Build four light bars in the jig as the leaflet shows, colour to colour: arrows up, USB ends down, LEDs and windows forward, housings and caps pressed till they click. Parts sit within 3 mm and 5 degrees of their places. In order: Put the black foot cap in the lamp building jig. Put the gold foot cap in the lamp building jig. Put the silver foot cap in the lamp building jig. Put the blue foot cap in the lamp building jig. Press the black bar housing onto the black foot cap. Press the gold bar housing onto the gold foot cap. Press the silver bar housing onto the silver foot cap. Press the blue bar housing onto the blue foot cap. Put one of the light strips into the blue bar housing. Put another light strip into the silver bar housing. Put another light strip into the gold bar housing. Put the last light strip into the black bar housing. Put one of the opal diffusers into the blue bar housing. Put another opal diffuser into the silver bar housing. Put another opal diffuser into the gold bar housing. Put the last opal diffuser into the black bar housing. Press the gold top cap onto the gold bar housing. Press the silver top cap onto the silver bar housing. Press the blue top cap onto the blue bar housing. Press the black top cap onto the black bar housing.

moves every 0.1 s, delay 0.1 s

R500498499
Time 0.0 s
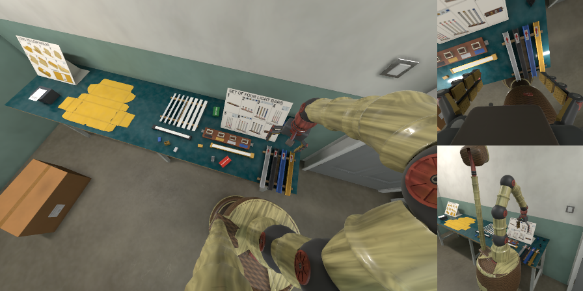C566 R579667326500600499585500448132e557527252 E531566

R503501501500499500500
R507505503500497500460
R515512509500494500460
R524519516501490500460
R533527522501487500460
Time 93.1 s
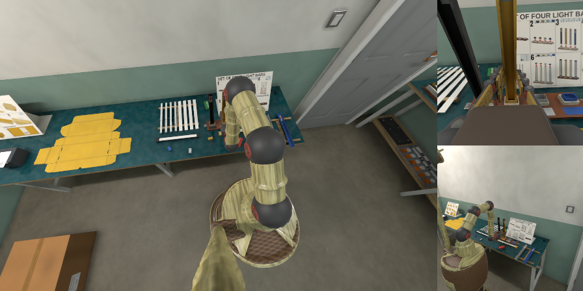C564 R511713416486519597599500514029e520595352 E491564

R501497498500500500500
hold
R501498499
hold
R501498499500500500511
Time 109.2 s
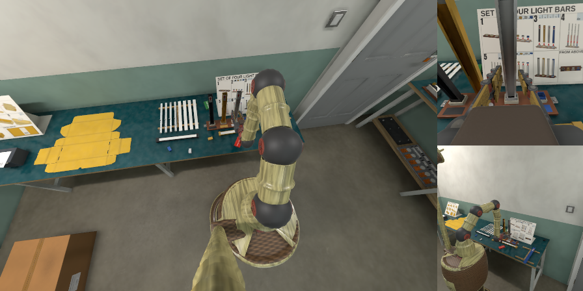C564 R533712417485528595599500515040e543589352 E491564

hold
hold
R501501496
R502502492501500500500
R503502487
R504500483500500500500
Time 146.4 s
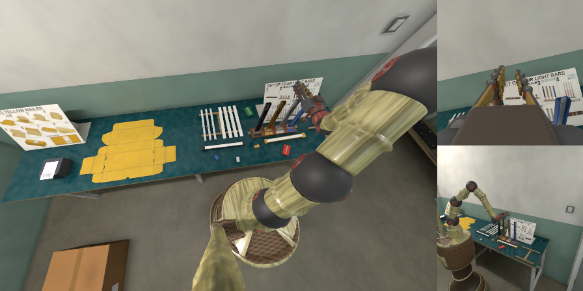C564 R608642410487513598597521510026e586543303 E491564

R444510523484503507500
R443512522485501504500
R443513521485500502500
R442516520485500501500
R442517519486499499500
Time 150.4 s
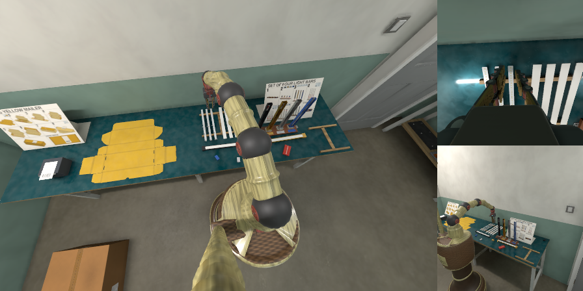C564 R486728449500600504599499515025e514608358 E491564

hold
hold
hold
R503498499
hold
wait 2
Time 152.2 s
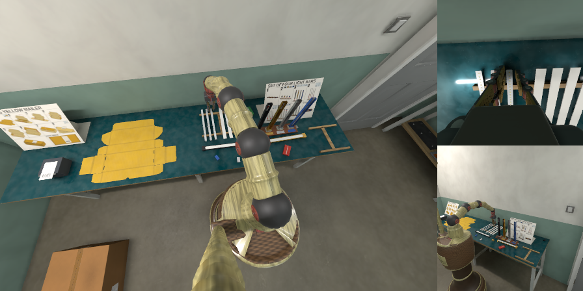C564 R486737449499600504599500516025e514614359 E491564

hold
R501498499
hold
R501498498
hold
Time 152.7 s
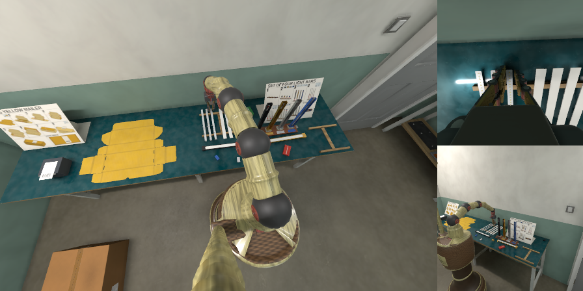C564 R486737449500600504599500516018e514615359 E491564

hold
hold
hold
hold
hold
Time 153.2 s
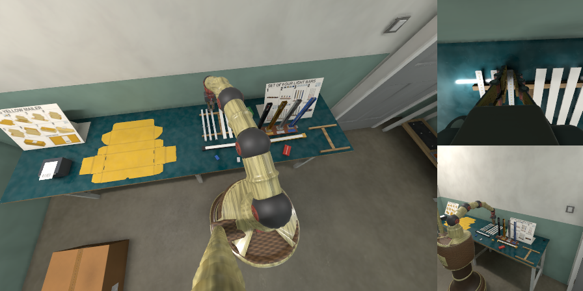C564 R486737449500600504599500516014e514615359 E491564

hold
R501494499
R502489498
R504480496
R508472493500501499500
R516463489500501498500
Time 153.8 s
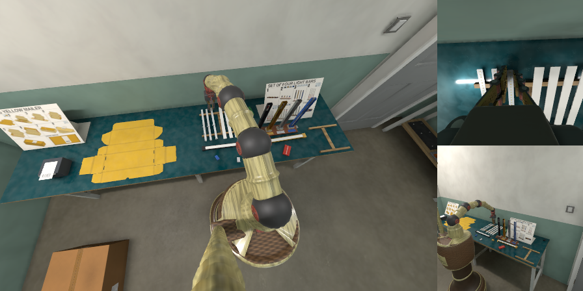C564 R487734449499600504599500516014e515611358 E491564

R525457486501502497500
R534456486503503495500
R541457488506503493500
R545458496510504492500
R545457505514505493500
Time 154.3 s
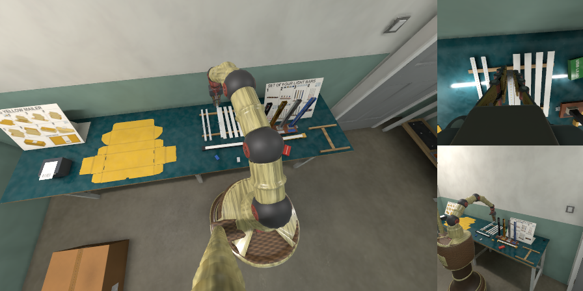C564 R501713443507599510599492511015e520587350 E491564

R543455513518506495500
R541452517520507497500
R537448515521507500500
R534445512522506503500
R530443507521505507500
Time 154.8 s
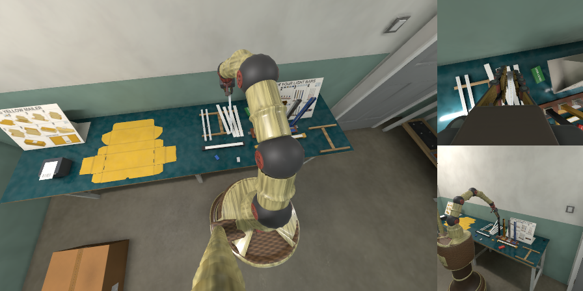C564 R522689449516590540599485496015e529566336 E491564

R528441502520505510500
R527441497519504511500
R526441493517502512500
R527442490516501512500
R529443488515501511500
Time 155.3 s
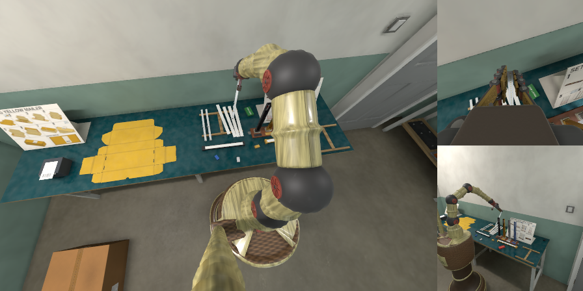C564 R538655450504569572599509487014e543549310 E491564

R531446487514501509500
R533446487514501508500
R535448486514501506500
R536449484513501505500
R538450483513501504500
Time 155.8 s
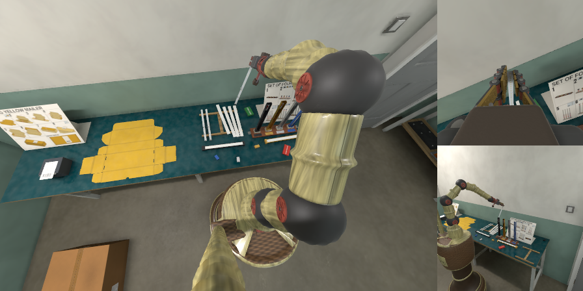C564 R553629444496550587596526490014e548540295 E491564

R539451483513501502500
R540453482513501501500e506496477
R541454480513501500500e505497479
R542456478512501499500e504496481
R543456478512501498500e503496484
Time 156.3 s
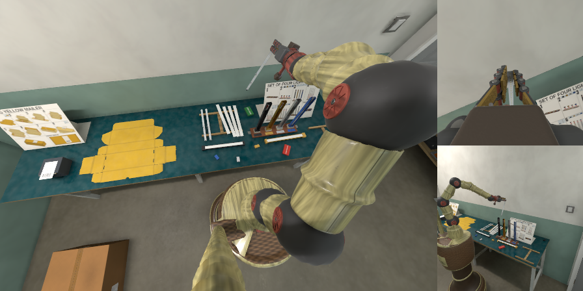C564 R573604435495527596595532496014e552534280 E491564

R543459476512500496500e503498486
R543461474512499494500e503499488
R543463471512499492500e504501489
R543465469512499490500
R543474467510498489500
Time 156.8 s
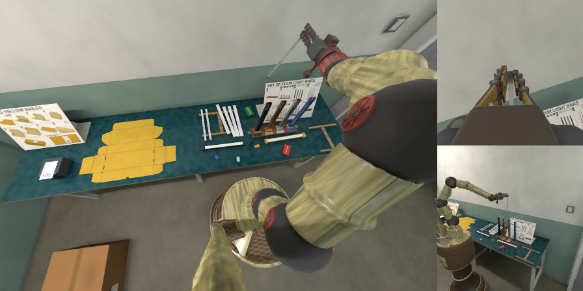C564 R596583422495506600597524504014e553532271 E491564

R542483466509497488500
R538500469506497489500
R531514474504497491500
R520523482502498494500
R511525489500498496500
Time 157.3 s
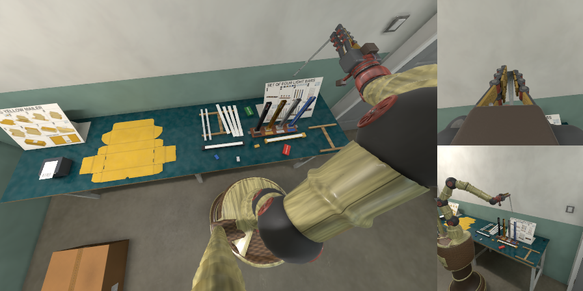C564 R617578406489495599599504511014e559534272 E491564

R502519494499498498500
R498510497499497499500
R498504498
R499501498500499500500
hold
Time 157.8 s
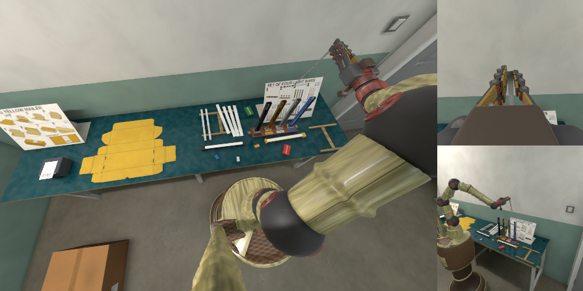C564 R620587403485496599599500515014e563536274 E491564

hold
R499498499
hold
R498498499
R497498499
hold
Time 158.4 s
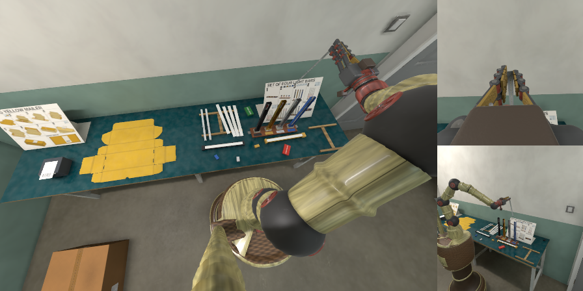C564 R620587403485496599599500515014e564536274 E491564

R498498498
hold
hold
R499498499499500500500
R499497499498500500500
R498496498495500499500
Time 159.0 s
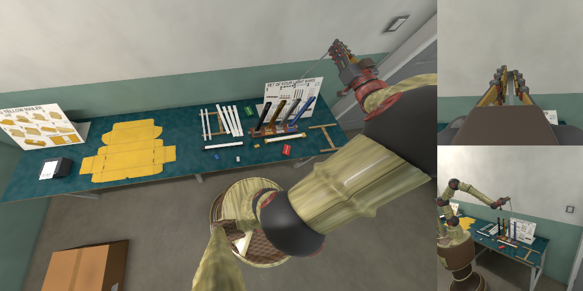C564 R619587403485497599599500515014e563536274 E491564

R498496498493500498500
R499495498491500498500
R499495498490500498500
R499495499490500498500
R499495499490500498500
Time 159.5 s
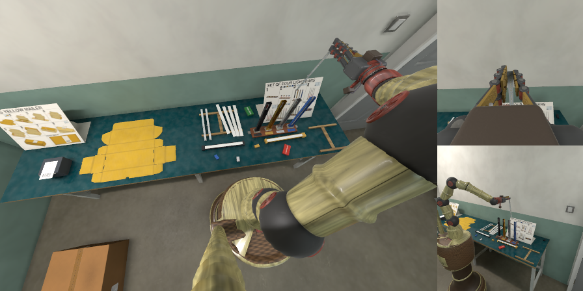C564 R619586403485512598599500516014e560533272 E491564

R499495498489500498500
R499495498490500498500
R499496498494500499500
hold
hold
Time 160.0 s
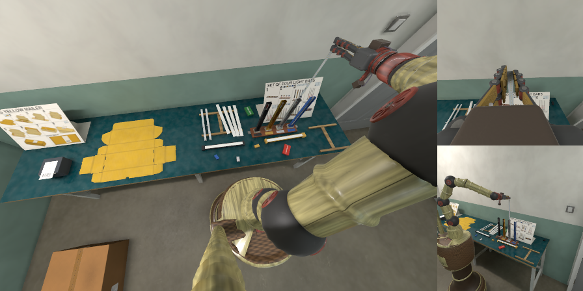C564 R619584403485527595599500516014e558530270 E491564

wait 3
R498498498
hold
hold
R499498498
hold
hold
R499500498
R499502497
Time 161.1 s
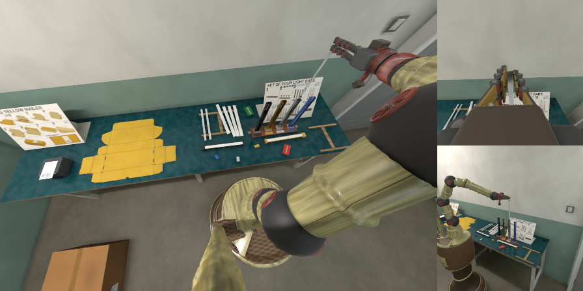C564 R619584402485527595599500516014e558530270 E491564

R499503497
R499502498
R499503498
R499504498
R499503498
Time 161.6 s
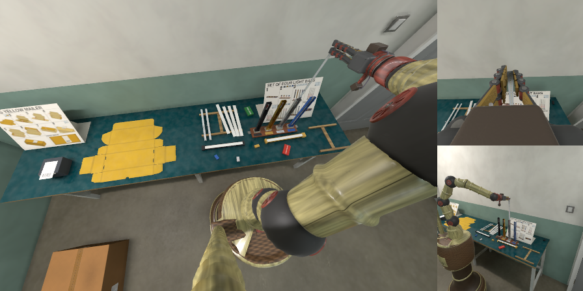C564 R619587402485527595599500516014e558530270 E491564

R499503499
R499503499
R499503498
R498501498
hold
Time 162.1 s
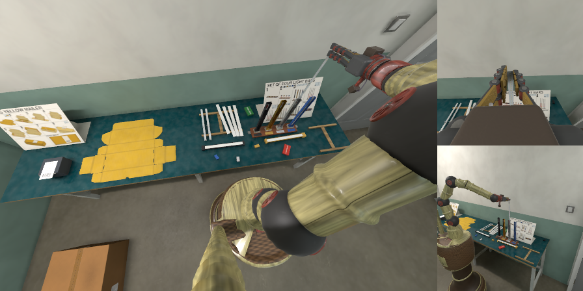C564 R619590402485527595599500516014e559530270 E491564

hold
hold
R500502499
R501506500
R501513502499501501500
R502518504498501501500
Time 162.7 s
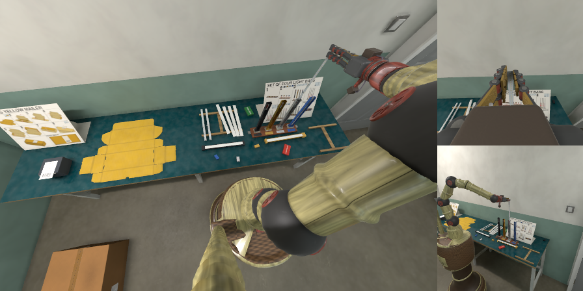C564 R620591402485527595599500516014e560531271 E491564

R502524505498500501500
R503528505498500501500
R503530504498500501500
R502529502498501501500
R500526501
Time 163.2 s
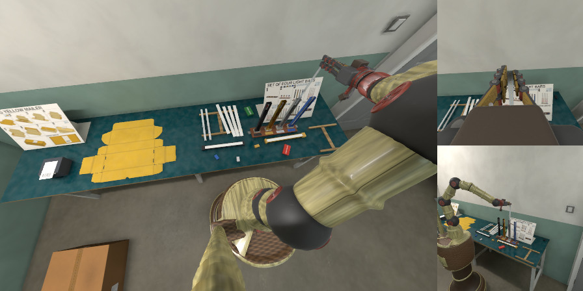C564 R621606405485530594599502515014e565534277 E491564

R499525499
R499523498
R499520498
R498520497
R497523497
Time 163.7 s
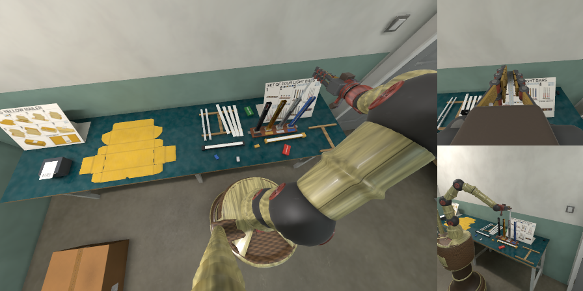C564 R621619406485531594599503514014e570538281 E491564

R497533496500500499500
R497542497
R497549496497500497500
R498550496
R497551496498501496500
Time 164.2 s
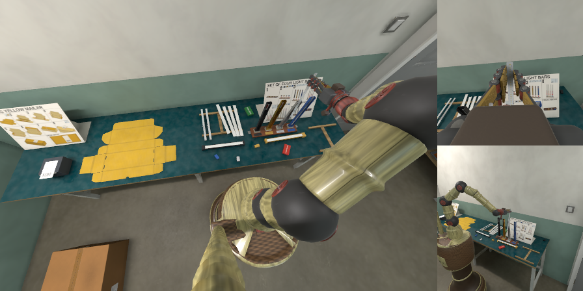C564 R621630406485526595599504514016e575543287 E491564

R497551495498501495500
R496550495
R497542496
R498533497497498495500
R497526497498497496500
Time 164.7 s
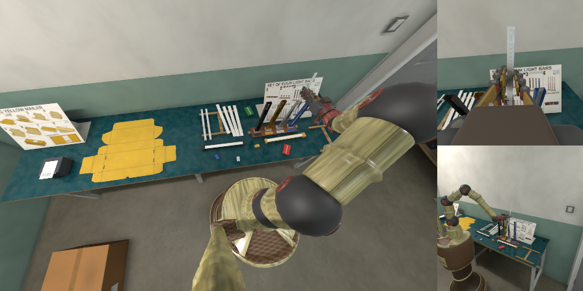C564 R620648405487526596599503512017e581550292 E491564

R498518497
hold
hold
hold
R499510498
R499509498
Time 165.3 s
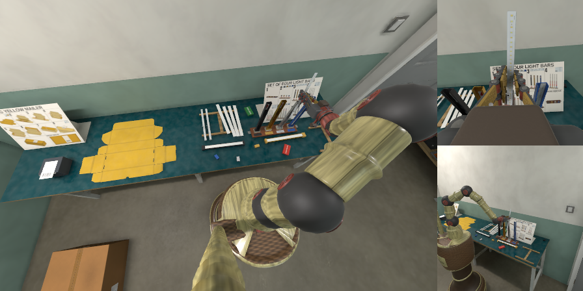C564 R620651404485525596599503514015e583552294 E491564

R498506498
R498502497
R498498498
R498495499
R498492501
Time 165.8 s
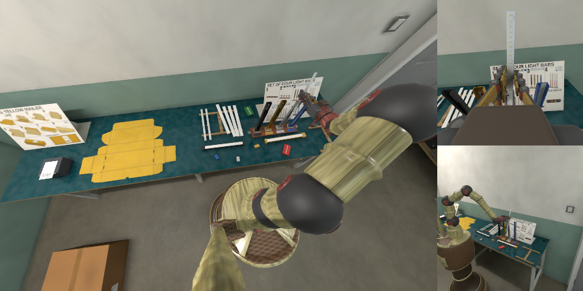C564 R619651404486527595599504514015e582551292 E491564

R498488502
R498484503
R498485503
R498490503
hold
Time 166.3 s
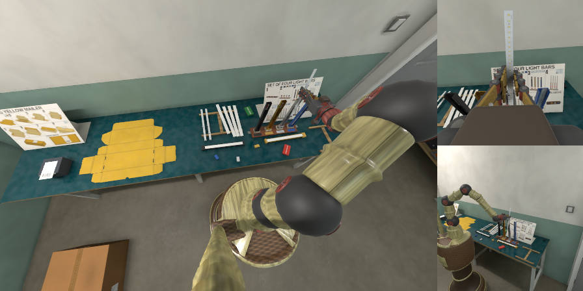C564 R618647405485528595599501515014e579549291 E491564

hold
hold
hold
R499497498
R500497498500500501500
hold
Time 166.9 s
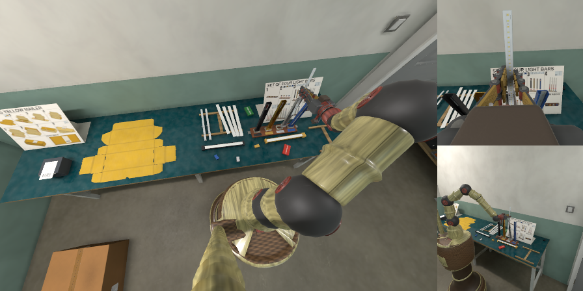C564 R618647406486528595599500515014e579549291 E491564

R500498499500500502500
R500498499500500502500
hold
R499498499
hold
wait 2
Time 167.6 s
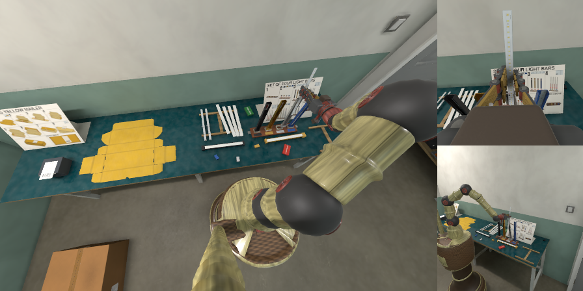C564 R618646406485528595599503515014e579549291 E491564

hold
R500498499
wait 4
R499497499
R498496499500500499500
R498495499501500498500
R497495499501499497500
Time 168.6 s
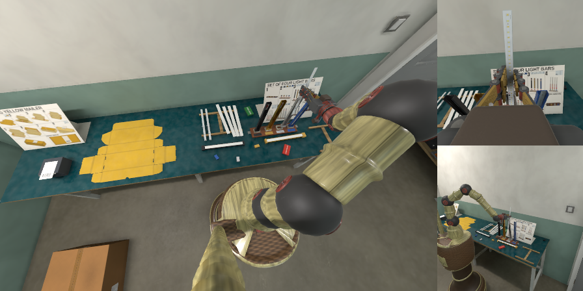C564 R618646406485528595599502515014e579549291 E491564

R497495499502499496500
R497496498502500496500
R497497497503500497500
R498496497504500498500
R499497496504500499500
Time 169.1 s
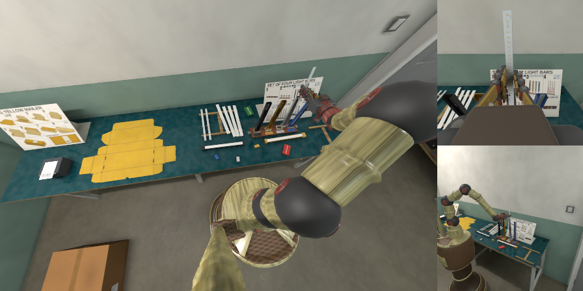C564 R617645406486526596599496516014e578549290 E491564

R499498496505499500500
R499498496506499501500
R499499496505500501500
hold
hold
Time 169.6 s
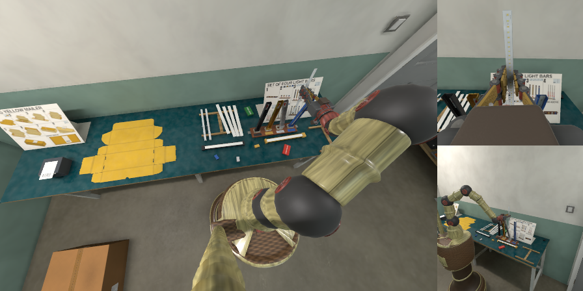C564 R617645404485517597599495516014e580551291 E491564

R499497499
hold
R500498497
R500497493
R501496488
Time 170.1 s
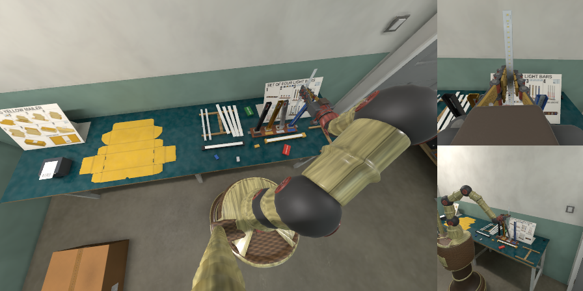C564 R617644404485517598599495516014e580551291 E491564

R502496482
R503496479
R505495480500501500500
R509493484499505502500
R514491488497510504500
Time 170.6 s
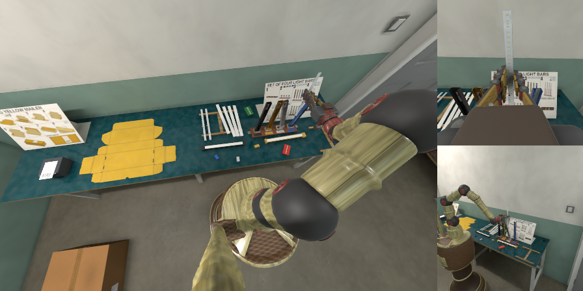C564 R619643396486517598599495515014e579549286 E491564

R518486491496516506500
R520481491494521508500
R514477491492523509500
R504474492491523509500
R487475494488521508500
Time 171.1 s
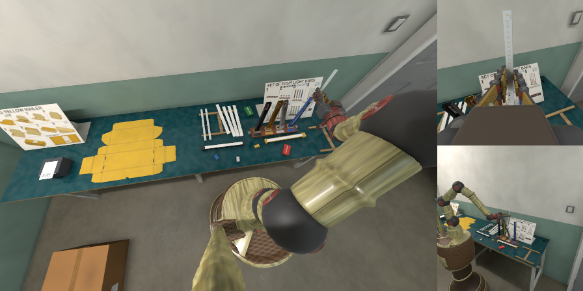C564 R628636391513525596599507485014e567541277 E491564

R470478497485517506500
R454483501484510504500
R442489506483504503500
R438496510483499501500
R436501512483495500500e495500491
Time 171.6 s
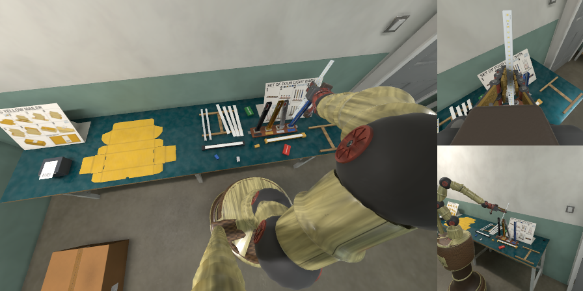C564 R612626391533551579590507458014e547533261 E491564

R436507512484492500500
R437512514484491499500
R437519514483490499500
R438521513484489499500
R440524510484489500500
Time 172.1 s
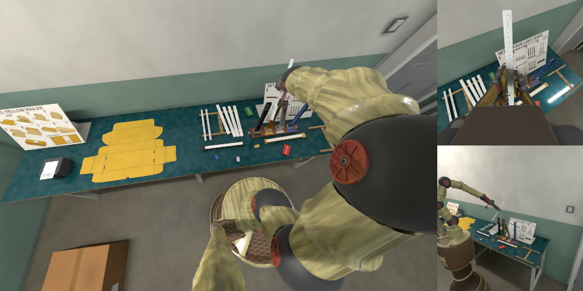C564 R578632398527572564595493468014e546532263 E491564

R442528508483489501500
R443531506482489502500
R445534505482490502500
R447537502483491503500
R448539500482491504500
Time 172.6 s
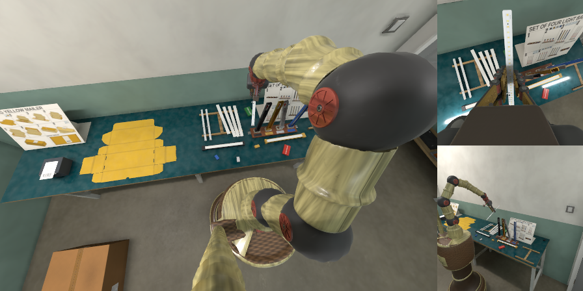C564 R544649401516591538599487492014e542533287 E491564

R449539497482492505500
R450540495482493506500
R453542496482494506500
R456544499483495506500
R461547505485496504500
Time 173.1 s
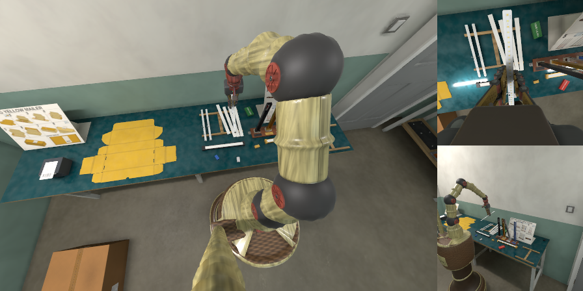C564 R519668400505599510600494506014e534541307 E491564

R467549514490497502500
R473551523494498501500
R477551528498498501500
R480552531500498501500
R483553531
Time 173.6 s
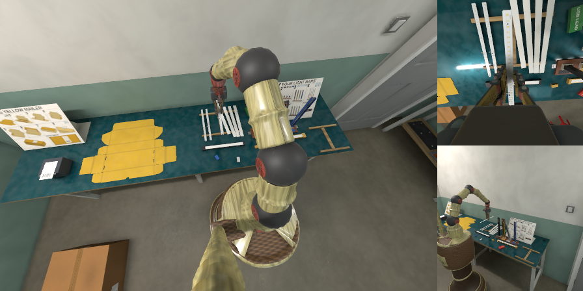C564 R501694407502600491599499513014e524562332 E491564

R486555529
R488556525
R492551520
R496543514
R500531508502499501500
